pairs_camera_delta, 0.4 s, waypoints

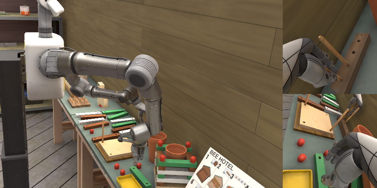R -29 329 1534, -7 94 33, 8 -32 94, 35, tips 14 25 134, 25 76 135, 6 76 135, -11 77 131. L 20 197 1972, -6 94 33, -98 -12 14, 0, tips 17 -42 134, 25 -56 135, 7 -60 136, -11 -53 132. Camera 926, 7 -94 -33

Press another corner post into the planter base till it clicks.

R: position x=+0 y=+0 z=+0 rotation rx=-0.1 ry=-0.3 rz=-0.1 grip=-1 thumb thumb_x=+0 thumb_y=+0 thumb_z=-1 index index_x=+0 index_y=+0 index_z=+0 middle middle_x=+0 middle_y=+0 middle_z=+0 ring ring_x=+0 ring_y=+0 ring_z=+0 | L: position x=-5 y=-50 z=-23 grip=+1 thumb thumb_x=+0 thumb_y=-7 thumb_z=-3 index index_x=-1 index_y=+2 index_z=-1 middle middle_x=+0 middle_y=+5 middle_z=-2 ring ring_x=+0 ring_y=-1 ring_z=+0
